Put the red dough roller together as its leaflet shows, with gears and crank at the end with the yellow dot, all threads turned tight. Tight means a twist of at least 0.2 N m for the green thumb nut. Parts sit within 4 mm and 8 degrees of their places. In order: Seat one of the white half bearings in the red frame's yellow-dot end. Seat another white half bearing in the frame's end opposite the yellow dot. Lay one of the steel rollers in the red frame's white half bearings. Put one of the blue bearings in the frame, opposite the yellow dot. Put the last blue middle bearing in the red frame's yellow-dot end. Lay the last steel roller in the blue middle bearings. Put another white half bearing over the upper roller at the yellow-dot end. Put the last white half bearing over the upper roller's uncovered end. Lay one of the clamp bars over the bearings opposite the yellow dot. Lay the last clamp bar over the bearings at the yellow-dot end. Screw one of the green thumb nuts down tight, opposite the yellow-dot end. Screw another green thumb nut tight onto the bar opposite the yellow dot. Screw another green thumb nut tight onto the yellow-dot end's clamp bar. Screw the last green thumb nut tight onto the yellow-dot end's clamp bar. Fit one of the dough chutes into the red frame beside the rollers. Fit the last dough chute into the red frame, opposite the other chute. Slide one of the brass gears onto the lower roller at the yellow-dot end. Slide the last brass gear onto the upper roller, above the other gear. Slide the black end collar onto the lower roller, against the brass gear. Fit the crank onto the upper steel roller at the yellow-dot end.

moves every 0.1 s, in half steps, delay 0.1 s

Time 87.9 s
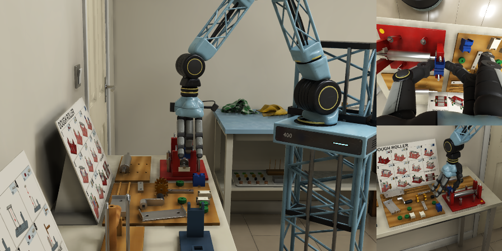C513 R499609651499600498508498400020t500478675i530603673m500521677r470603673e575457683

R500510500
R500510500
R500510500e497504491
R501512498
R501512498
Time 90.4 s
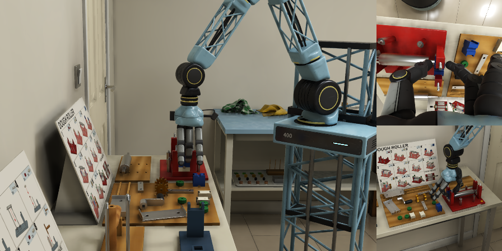C513 R499617651499600498508498400031t500472676i530620661m500526678r470614666e570460680

R501492498i500504497r500505496
R501478498i500503497r500505496
R502456497t500497500m500503500r500505496
R506434492r500505496
R514426476t500498500m500502500r500504496
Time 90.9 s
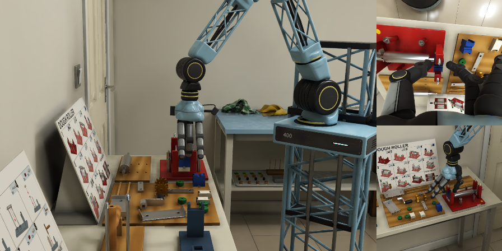C513 R499610650498600498508498400034t500470676i530624657m500528678r470622660e573458681

R526432455501502498500
R535454436r500503497
R543478425504502498500r500505496
R540508428
R533536442501502498500r500502498
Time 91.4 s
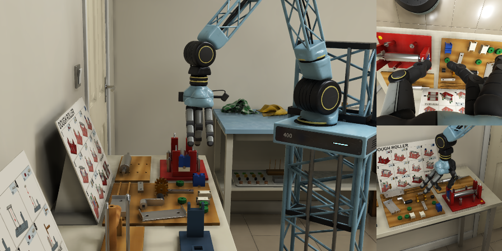C513 R508598636499600500507500400037t500469676i530625657m500529678r470624658e585454681

R521558463501502498500
R512574479
R506572492
R501558498
R500536500
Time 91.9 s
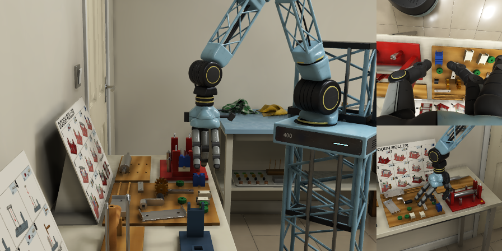C513 R512614629500600501506501400037t500469676i530625657m500529678r470625657e577458672

R500520500
R502508501
hold
R500500500
hold
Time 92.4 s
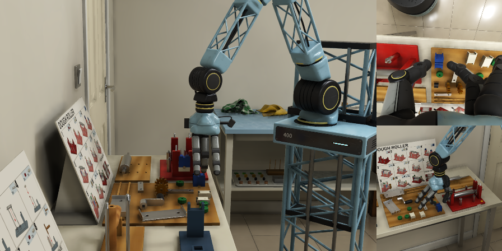C513 R512618629500600500506500400037t500469676i530625657m500529678r470625657e574460670

hold
hold
R498510499
R498522499
R498532499498500499500
R500532500
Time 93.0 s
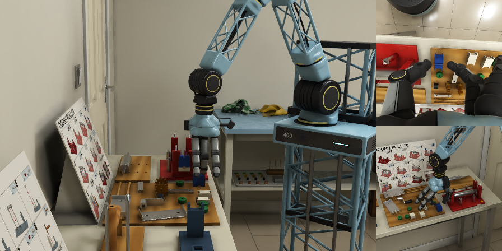C513 R512620629500600500506500400037t500469676i530625657m500529678r470625657e573461669

R500526500
R500516500
R500508500
hold
hold
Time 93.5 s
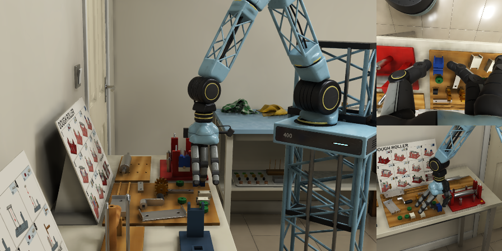C513 R511626629500600500506500400037t500469676i530625657m500529678r470625657e569464667

R502500501t500502500m500499500
Rt500505500m500495500
hold
Rt500505500m500495500
Rt500505500m500495500
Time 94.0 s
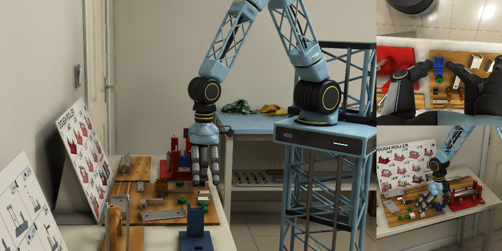C513 R512626629500600500506500400029t500473676i530625657m500525678r470625657e569464667

Rt500505500m500495500
Rt500505500m500495500
Rt500502499m500497499
Rt500505498i500495504m500490496r500495504
Rt500510496i500493506m500484493r500493506
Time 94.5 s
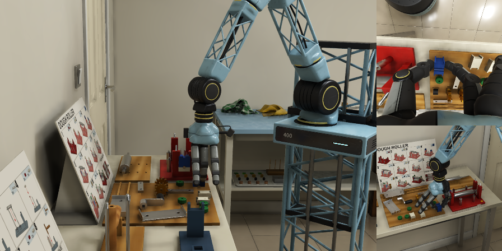C513 R512626629500600500506500400022t500477676i530625657m500522679r470625657e569464667

Rt500511496i500493506m500483493r500493506
Rt500511496i500492506m500483494r500492506
Ri500492506r500492506
Ri500492505r500492506
Ri500492505r500492505
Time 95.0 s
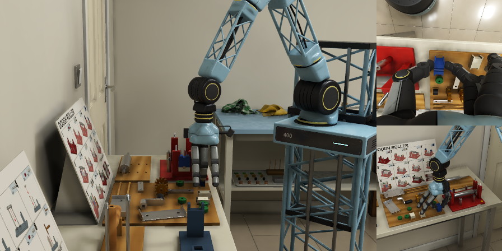C513 R512626629500600500506500400020t500477675i530613666m500520677r470613666e569464667

R500496500i500492505r500492505
R500484500i500492505r500492505
R500466500i500492505r500492504
R500444500i500492504
R500424500
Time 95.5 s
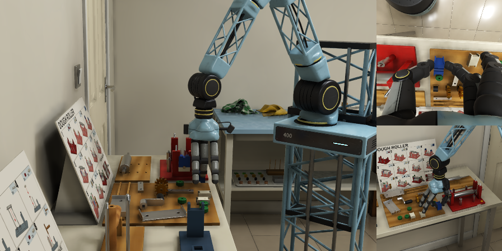C513 R512622629500600500506500400020t500477675i530601674m500520677r470600674e571462669

R499408502i500496502r500496502
R498400506
R496408519
R492424536
R485446560
